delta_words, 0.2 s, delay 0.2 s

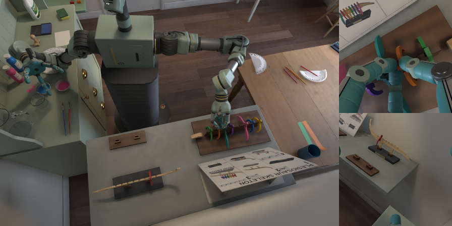R -537 756 511, 69 7 -72, -72 18 -67, 142, tips 0 -82 147, 71 41 147, -71 41 147. L 306 899 360, 13 78 -61, -98 0 -21, 1, tips 0 14 146, 5 -3 146, -6 -3 146. Base. Camera 1017, 4 90 43, 100 -5 0

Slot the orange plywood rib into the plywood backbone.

R right 0 L left 4 up 92 near 2 open 2t500486493i482511487m517510488 B500500500
